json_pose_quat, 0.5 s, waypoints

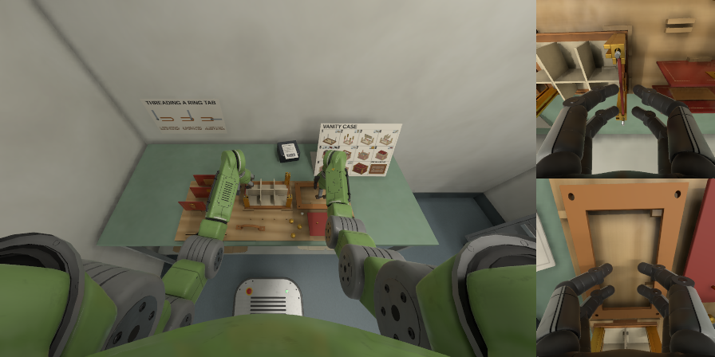R 565 -268 65, -1 0 -100, -100 0 1, 34, tips 18 -25 146, 18 25 147, -18 25 146, -18 -25 146. L 565 117 147, 26 -2 -97, 5 100 -1, 19, tips 19 17 147, 18 -17 146, -18 -17 146, -18 17 146. Base. Head 0 56. Camera 105 -1 873, 56 0 -83, 0 -100 0
{"right": {"position": [0.565, -0.268, 0.065], "rotation": [0.001, 0.708, -0.706, -0.005], "gripper": 0.034, "thumb": [0.018, -0.025, 0.146], "index": [0.018, 0.025, 0.147], "middle": [-0.018, 0.025, 0.146], "ring": [-0.018, -0.025, 0.146]}, "left": {"position": [0.565, 0.117, 0.147], "rotation": [0.130, 0.026, 0.991, -0.006], "gripper": 0.019, "thumb": [0.019, 0.017, 0.147], "index": [0.018, -0.017, 0.146], "middle": [-0.018, -0.017, 0.146], "ring": [-0.018, 0.017, 0.146]}, "base": [0.000, 0.000, 0.000], "head": [0.001, 0.977]}

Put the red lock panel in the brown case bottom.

{"right": {"position": [0.566, -0.268, 0.065], "rotation": [0.001, 0.708, -0.706, -0.004], "thumb": [0.019, -0.025, 0.146], "index": [0.018, 0.026, 0.146]}, "left": {"position": [0.564, 0.227, 0.151], "rotation": [0.113, 0.386, 0.913, -0.064], "ring": [-0.018, 0.018, 0.146]}, "head": [0.003, 0.978]}
